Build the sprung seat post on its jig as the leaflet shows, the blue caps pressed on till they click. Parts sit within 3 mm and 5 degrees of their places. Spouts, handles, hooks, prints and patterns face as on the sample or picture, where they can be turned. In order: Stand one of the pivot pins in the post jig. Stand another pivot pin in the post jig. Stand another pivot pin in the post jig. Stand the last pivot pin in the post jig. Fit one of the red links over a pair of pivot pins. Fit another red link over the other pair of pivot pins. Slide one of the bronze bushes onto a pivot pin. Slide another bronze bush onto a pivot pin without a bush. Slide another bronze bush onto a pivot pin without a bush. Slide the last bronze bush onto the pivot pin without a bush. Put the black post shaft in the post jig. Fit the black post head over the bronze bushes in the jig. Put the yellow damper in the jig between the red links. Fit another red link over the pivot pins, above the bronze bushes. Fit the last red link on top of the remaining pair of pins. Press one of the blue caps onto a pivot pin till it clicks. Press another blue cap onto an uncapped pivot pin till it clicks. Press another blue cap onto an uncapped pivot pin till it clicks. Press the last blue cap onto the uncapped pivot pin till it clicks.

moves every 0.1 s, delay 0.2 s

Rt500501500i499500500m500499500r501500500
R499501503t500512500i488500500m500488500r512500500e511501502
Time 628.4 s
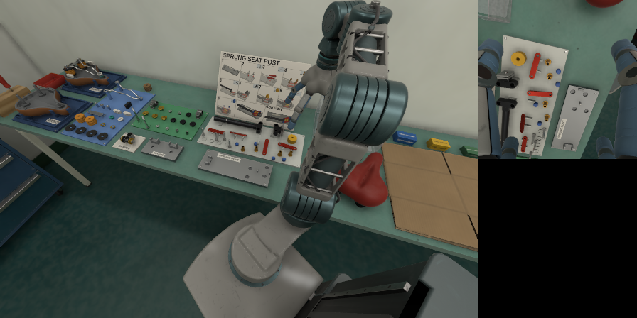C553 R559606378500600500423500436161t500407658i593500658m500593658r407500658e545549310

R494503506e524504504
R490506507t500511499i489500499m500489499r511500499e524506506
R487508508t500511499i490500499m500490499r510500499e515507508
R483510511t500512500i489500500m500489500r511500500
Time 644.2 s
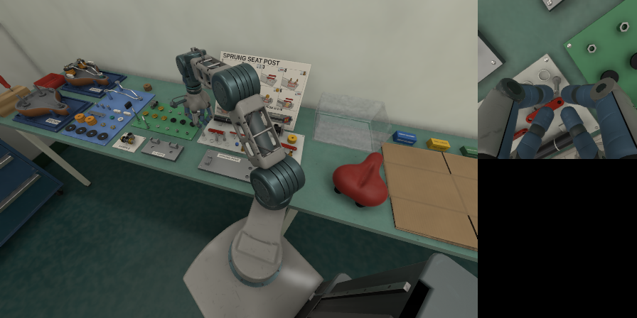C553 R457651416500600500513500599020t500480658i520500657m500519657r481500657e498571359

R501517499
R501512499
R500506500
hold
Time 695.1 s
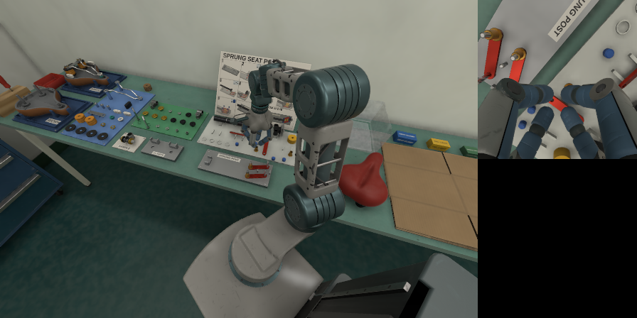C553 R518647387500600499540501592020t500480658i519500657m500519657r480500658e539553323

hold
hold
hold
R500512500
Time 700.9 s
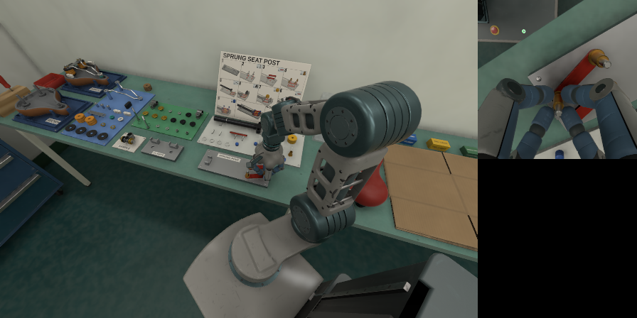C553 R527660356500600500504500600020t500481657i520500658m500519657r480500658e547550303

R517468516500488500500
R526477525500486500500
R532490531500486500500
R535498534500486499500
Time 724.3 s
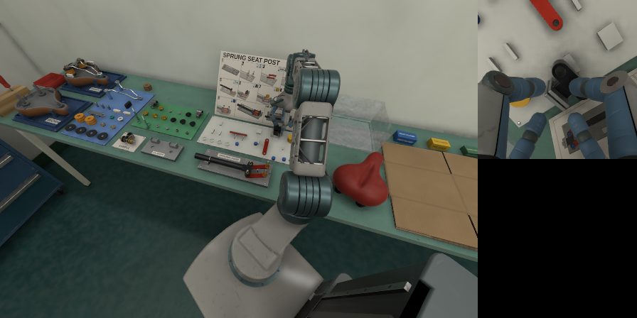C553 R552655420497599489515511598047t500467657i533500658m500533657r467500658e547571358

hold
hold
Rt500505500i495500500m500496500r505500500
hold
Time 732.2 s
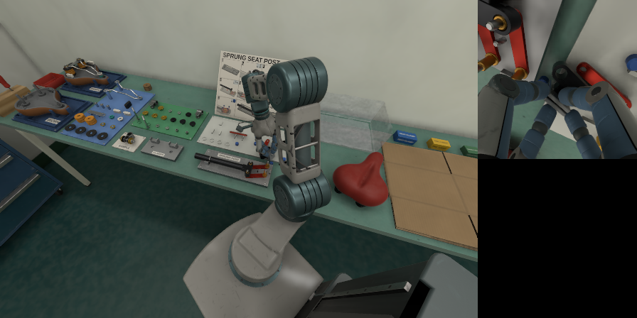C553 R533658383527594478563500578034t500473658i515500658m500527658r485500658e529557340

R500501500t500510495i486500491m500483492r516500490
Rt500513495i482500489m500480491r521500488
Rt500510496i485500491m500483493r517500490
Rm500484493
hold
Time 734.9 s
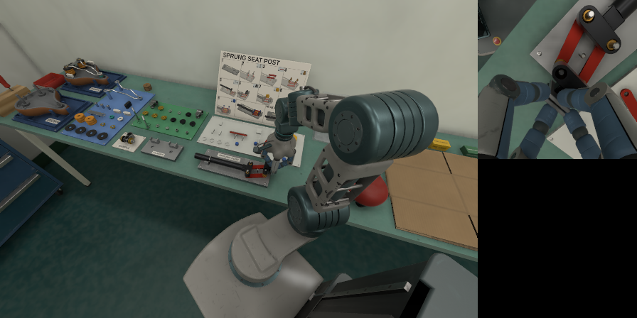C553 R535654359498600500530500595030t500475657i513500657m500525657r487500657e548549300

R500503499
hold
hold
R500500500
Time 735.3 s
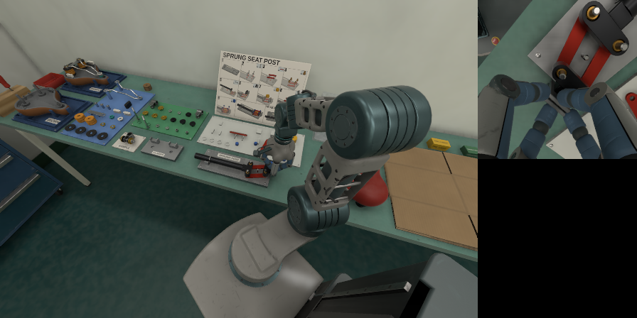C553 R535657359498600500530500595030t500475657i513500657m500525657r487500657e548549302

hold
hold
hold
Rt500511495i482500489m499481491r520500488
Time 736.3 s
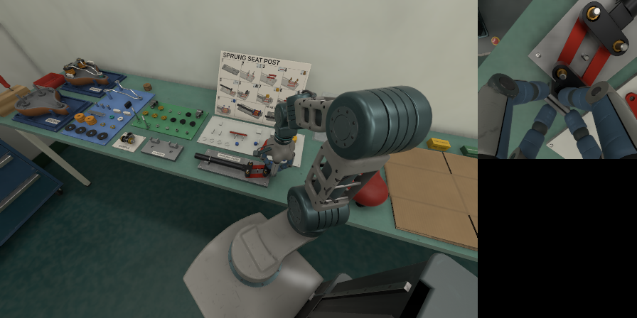C553 R535657359498600500530500595035t500473657i515500657m500527658r484500658e548549302

Rt500499501i511500500m500502500r488500500
Ri504500500m500499500r496500500
R500495500
R500488500t500501500
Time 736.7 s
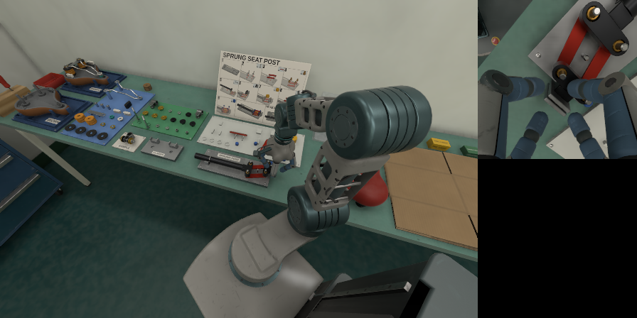C553 R535657359498600500530500595047t500467657i531500657m500533658r469500657e548549302

R500482500
R500480500e506500488
R500486500
R501494499500500500500
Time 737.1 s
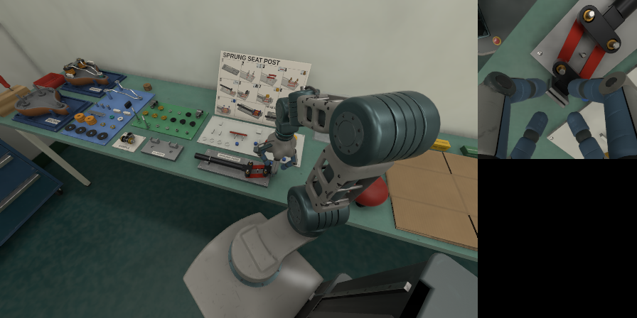C553 R535651359498600500530500595044t500469658i531500657m500531658r469500657e549549299

hold
hold
hold
Rt500494502i510500503m500506502r490500503
Rt500476505i534500506m500524505r469500506
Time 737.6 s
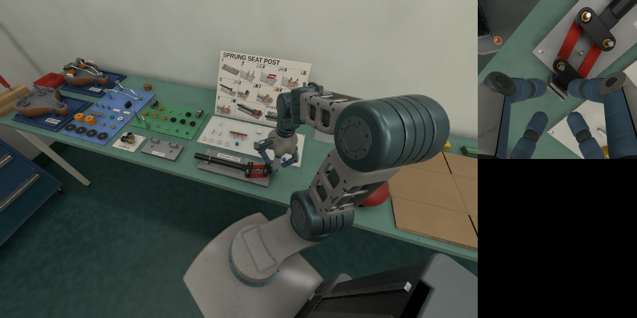C553 R536649359498600501530500595044t500469658i531500657m500531658r469500657e550549297

Rt500457504i562500499m500546504r438500499
Rt500449498i580500479m500552499r420500480
Rm500541495r438500477
Rt500480495i534500481
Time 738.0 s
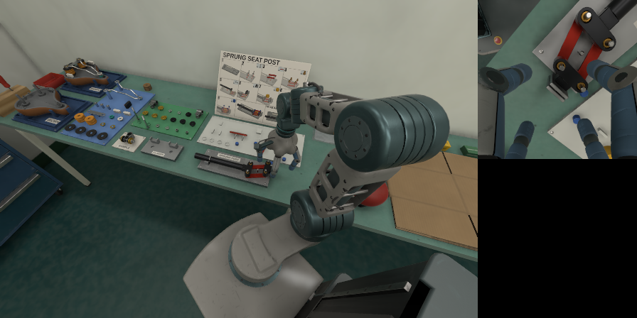C553 R536649359498600500530500595107t500436663i574500662m500562663r427500663e550549297

Ri514500490r487500490
Ri506500495r494500494
R500500501t500502499m500498499
R504498508t500511500m500489500
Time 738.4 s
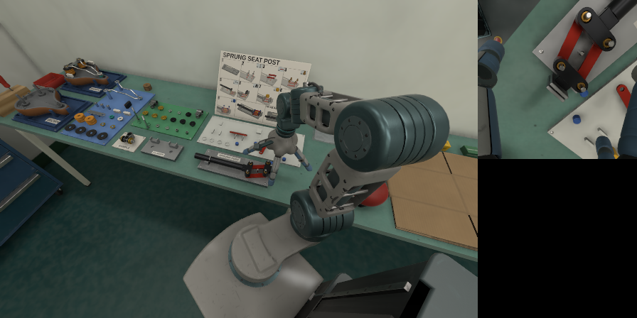C553 R536649359498600500530500595161t500408658i622500640m500593658r379500641e550549297

R510496517500499500500t500512500
R514496525t500512500m500489500
R516497528500499499500t500511499m500490499
R516498529500498499500t500511500m500490500
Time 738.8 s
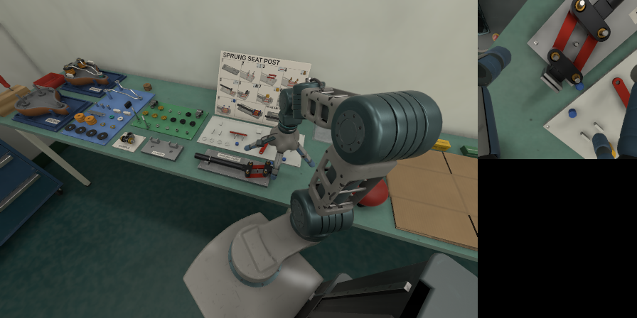C553 R538648364498600500529500596146t500419658i624500638m500583658r376500638e549549299

R517499529t500512500m500490500
R517500530t500512500m500489500
R517500530501499499500t500512500m500489500
R517500529501498499500t500512500m500489500
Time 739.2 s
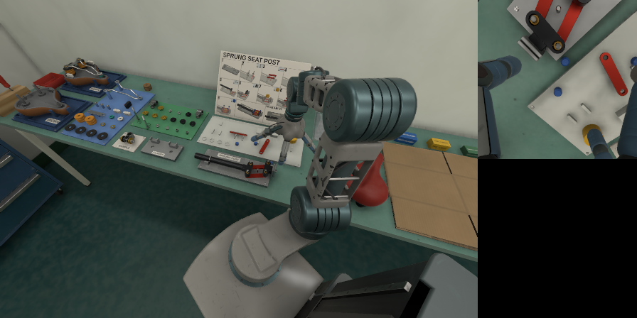C553 R546647378498600500528501596116t500435658i624500638m500570658r376500638e549551313

R517500529t500512500m500489500
R517500529500499500500t500512500m500489500
R516500529500498499500t500512500m500489500
R517500529t500512500m500488500
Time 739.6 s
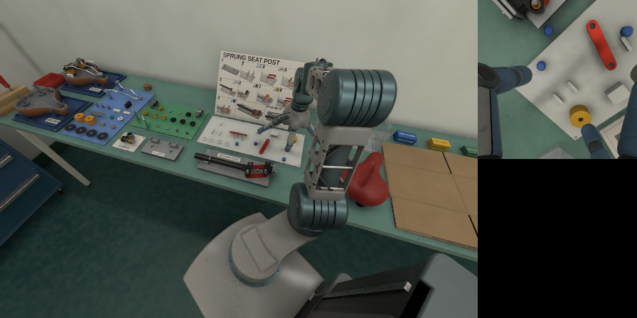C553 R554647390499600500525501597087t500450658i624500638m500557658r376500638e550554324

R516500529501499499500t500512500m500488500
R516500528501499500500t500505500m500487500e507513523
R514500525m500494499e507513521
R510500516500499499500t500507498i499500501m500491497r501500501
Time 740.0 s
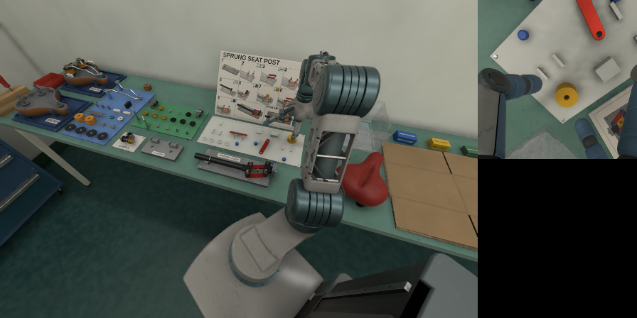C553 R560647401499600500523500597062t500463658i624500638m500545658r376500638e551557333

Rt500501500i500500499m500497500r500500499
Rt500505498i499500501m500490497r501500501
R500499499501500500500t500498501i501500499m500500501r499500499
Rt500503499i500500501m500496499r500500501
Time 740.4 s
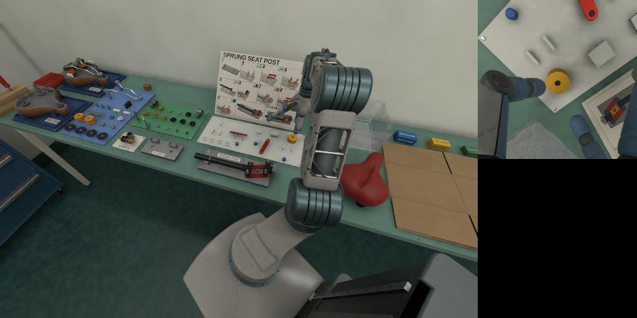C553 R563647407500600499522501597051t500467657i623500639m500536657r377500639e553561339

R500500500t500498501i500500499m500501501r500500499
R500501500t500503499i499500501m500495499r501500501
R500510500t500498501i500500499m500501501r500500499
R500522500
R500531500i501500499r499500499
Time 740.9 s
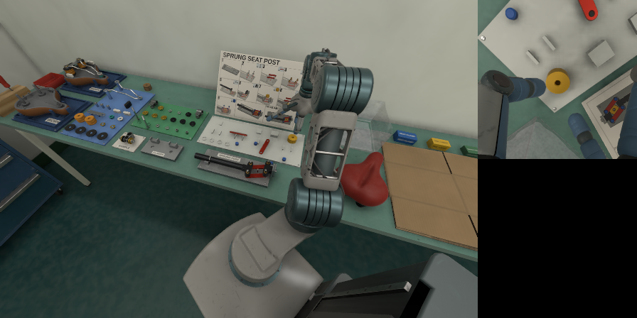C553 R563647407500600500522500598045t500468656i624500639m500532656r376500639e553561339

R500534500
R500529500
R500520500
R500510500
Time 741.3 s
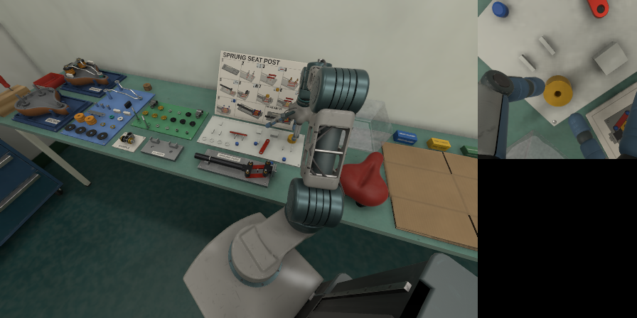C553 R563659407500600500522500597049t500466657i624500638m500534657r376500638e553563343

R499503500
hold
hold
Rt500504500m500497500
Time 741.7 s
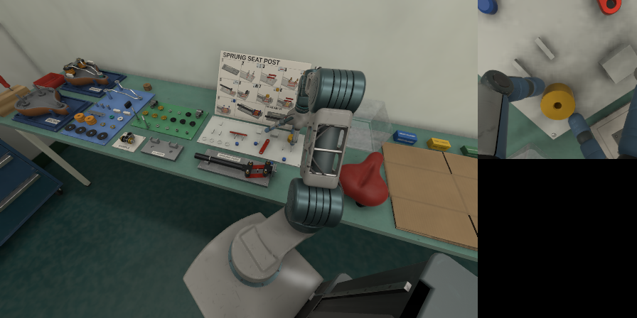C553 R563664407500600500522500597049t500466657i624500638m500534657r376500638e553565345

Rt500505500m500496500
Rt500505500m500496500
Rt500505500m500496500
Rt500505500m500496500
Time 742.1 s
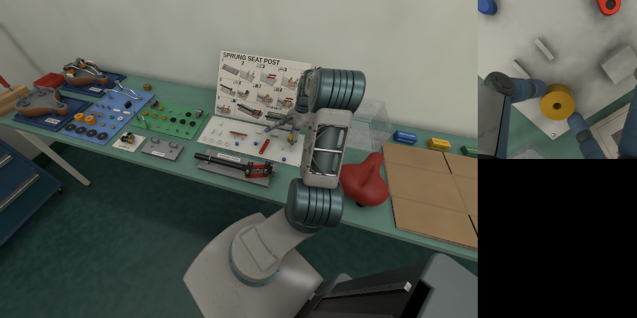C553 R563664407500600500522500597041t500471658i624500638m500531657r376500638e553565344

Rt500502499i499500501m500497499r501500501
Rt500506497i496500504m500490496r504500504
Rt500510495i493500506m500483492r507500506
Rt500511495m500481492
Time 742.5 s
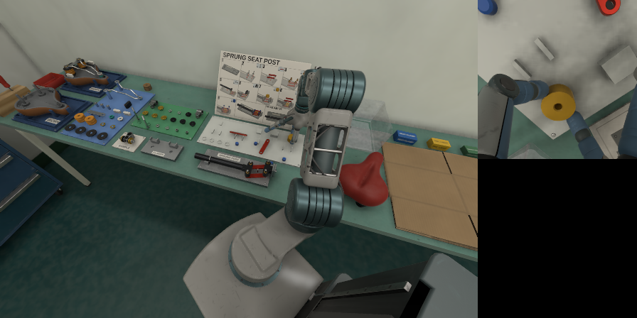C553 R563664407500600500522500597039t500472658i624500638m500530658r376500638e553565344

Rt500511495i493500505r507500505
Ri493500505r507500505
Ri493500505r507500505
Ri493500505r507500505
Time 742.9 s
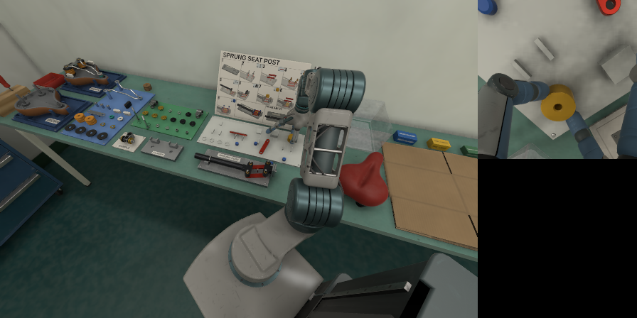C553 R563664407500600500522500597036t500474657i616500645m500529657r384500645e553565344

R500499499i493500505r507500505
R499489498500499500500i493500504r507500504
R496475496500497500500i493500504r507500504
R487466487500495500500i494500503r506500503
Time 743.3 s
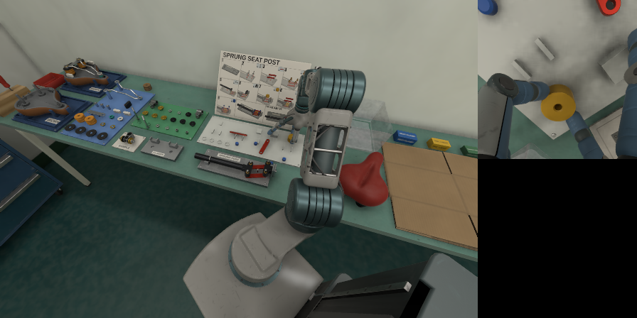C553 R563664407500600500522500598036t500474657i608500651m500529657r392500651e553565344

R477464476500494500500t500510496i494500503r506500503
R469470467500493500500e491481462
R464480462499493500500i496500502r504500502e491484461
R462489460499493500500e491486463
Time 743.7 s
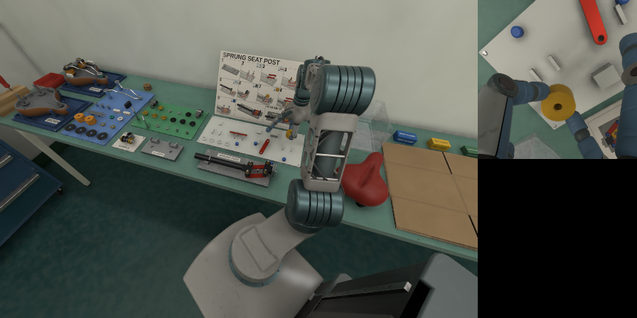C553 R556650400500600501515499599035t500474656i601500654m500528657r399500654e551558335

R460495459499493500500e492488464
R460499458499493501500
R460502458499493501500
R460505459499493500500
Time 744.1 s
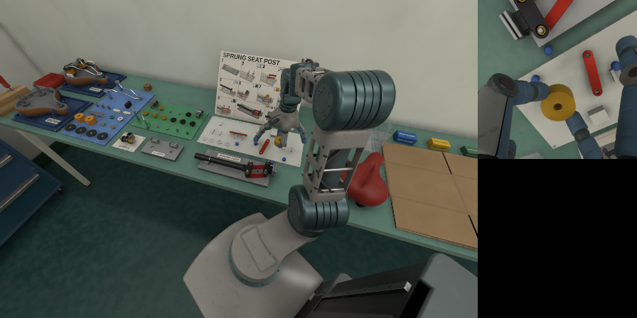C553 R540646383501600501504499600035t500474656i598500656m500528657r402500656e547552319

R461509460499493500500
R468515467499493501500
R477519476499495501500
R487514487499497501500
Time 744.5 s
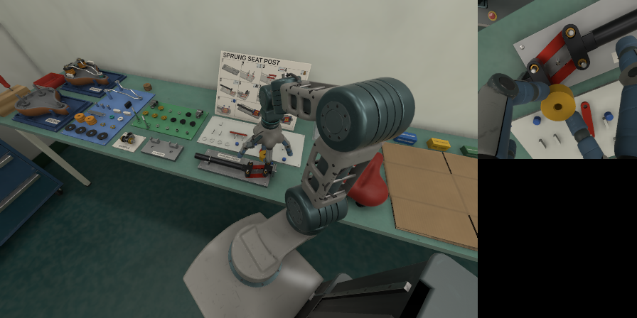C553 R524649366501600501494499600035t500474656i598500656m500528657r402500656e546549307

hold
R500501499
hold
hold
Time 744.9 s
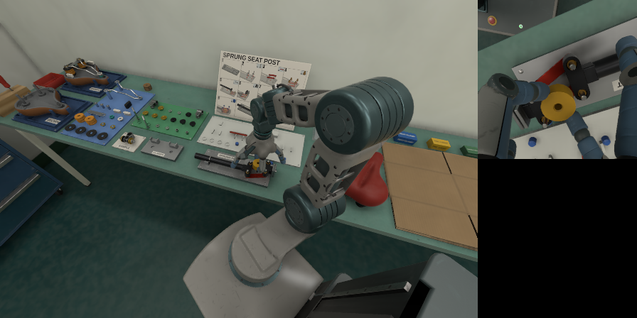C553 R519653361500600500490500600035t500474656i598500656m500528657r402500656e545549306

R500502500
R500504500
R500505499
R500505499
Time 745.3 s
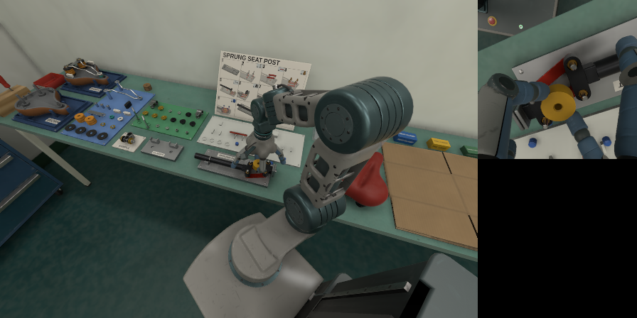C553 R519654361500600500490500600035t500474656i598500656m500528657r402500656e545549306

R500505499
R500506500
R500506500
R500506500
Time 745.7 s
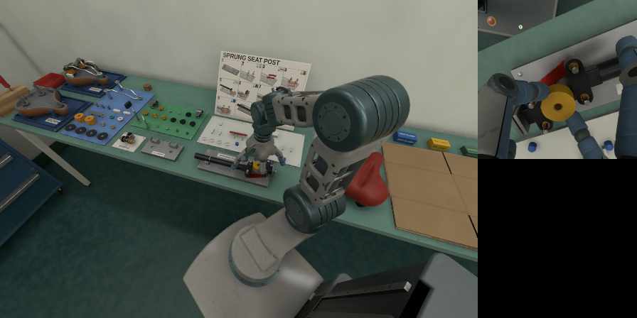C553 R519657361500600500490500600035t500474656i598500656m500528657r402500656e544549308

R500505500
R500505500t500509497m500482492
R500506500
R500506500
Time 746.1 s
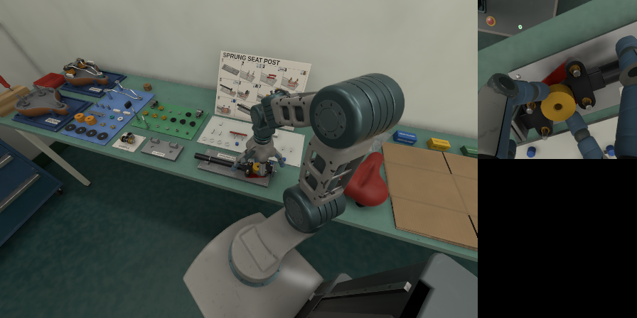C553 R519659361500600500490500600035t500474656i598500656m500528657r402500656e544550309

R500505500
R500503500
hold
hold
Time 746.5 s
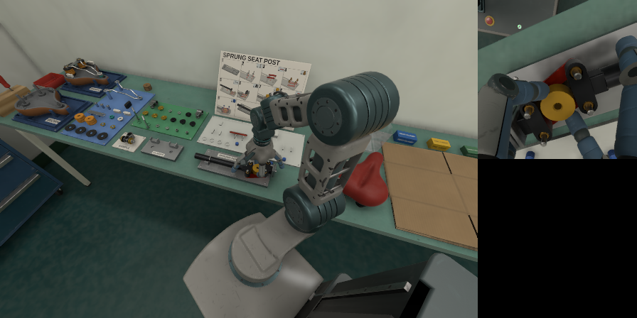C553 R519661361500600500490500600035t500474657i598500656m500527657r402500656e543550311

hold
Rt500506498m500490496
Rt500501500m500499500
Rt500498500m500502500
Rt500496500m500504500
R500501500
hold
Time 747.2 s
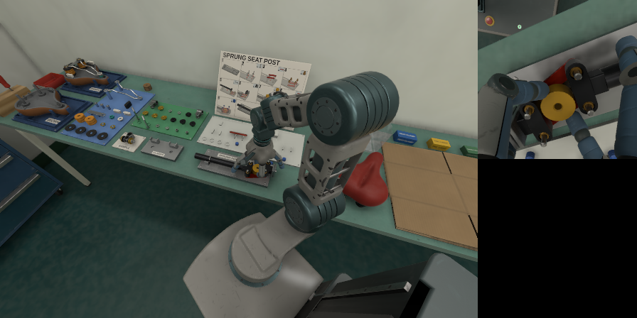C553 R519661361500600500490500600039t500472657i598500656m500530657r402500656e543550311

Rt500498500i512500493r488500493
Rt500498500i515500491r485500491
R499494501500501500500i515500491m500501500r483500489
R499484503500503500500i513500491r487500491
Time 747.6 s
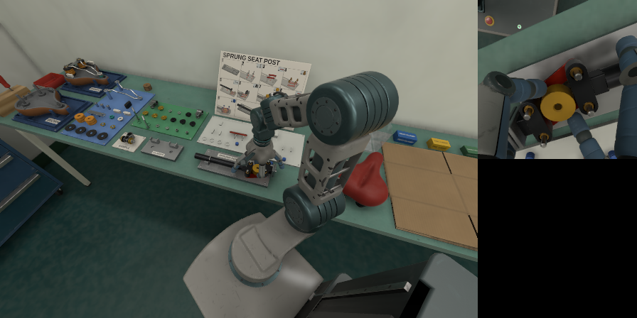C553 R519661361500600500490500600044t500469657i603500653m500532657r397500653e543550311

R496474511500505500500t500499500i510500492r490500493
R492470523500507500500i509500493r493500495
R488473535500508500500i506500495r494500495
R486480543500508500500i504500497
